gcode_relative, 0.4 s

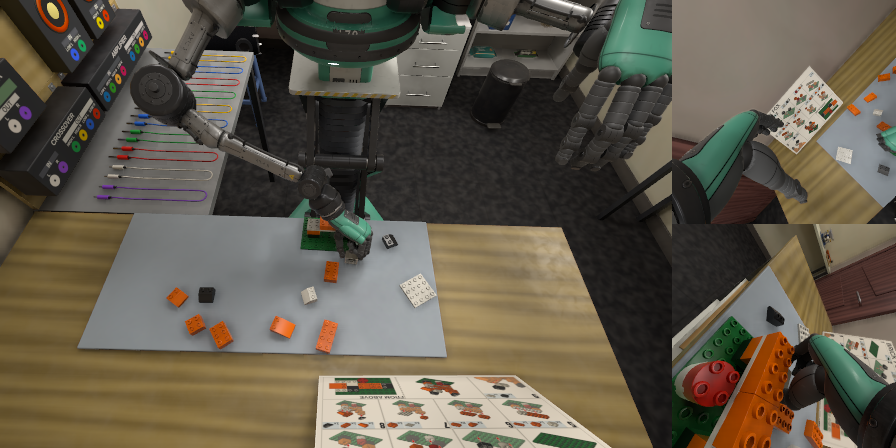R 423 34 33, 40 -4 -92, 9 100 0, 17, tips 15 24 124, 15 68 126, 6 44 75, -10 40 66, -21 39 60. L 458 261 486, 0 0 -100, -97 25 0, 96, tips 15 12 123, 21 -106 124, 4 -106 125, -13 -107 122, -28 -104 102. Base. Camera 773 -18 739, -53 1 -85, -3 100 3

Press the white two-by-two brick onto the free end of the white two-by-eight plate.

T1 G91 G1 X-2.2 Y-11.9 Z24.2 A0.2 B4.4 C-0.2 S1.1
T1 M100 (thumb) 0.9 8.9 -2.7
T1 M100 (index) 0.9 -7.4 -3.3
T1 M100 (middle) 0.1 -0.1 -3.2
T1 M100 (ring) 0.0 -0.1 -3.5
T1 M100 (little) 0.6 0.7 -3.1
